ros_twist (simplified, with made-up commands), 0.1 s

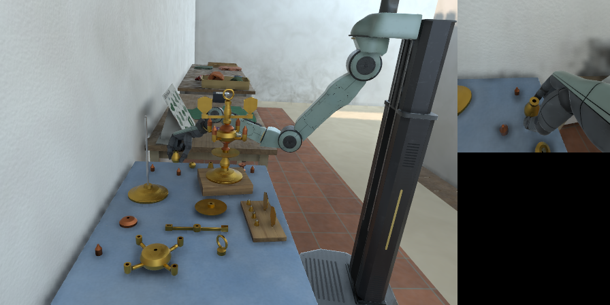R 814 50 53, 16 44 -88, 96 -28 3, 21, tips 19 28 149, 20 83 150, 8 53 80, -13 49 71. Base. Camera 386 1372 602, 13 -93 -35, -99 -16 5

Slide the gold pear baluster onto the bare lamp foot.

twist: {linear: {x: -0.145, y: 0.004, z: 0.185}, angular: {x: 0.00, y: 0.00, z: 0.00}}
gripper: {position: 0.006}
thumb: {thumb_x: 0.008, thumb_y: 0.021, thumb_z: 0.000}
index: {index_x: 0.011, index_y: -0.021, index_z: 0.000}
middle: {middle_x: 0.000, middle_y: 0.001, middle_z: -0.016}
ring: {ring_x: 0.000, ring_y: 0.006, ring_z: -0.011}
cmd_vel: {linear: {x: 0.000, y: 0.000}, angular: {z: 0.00}}
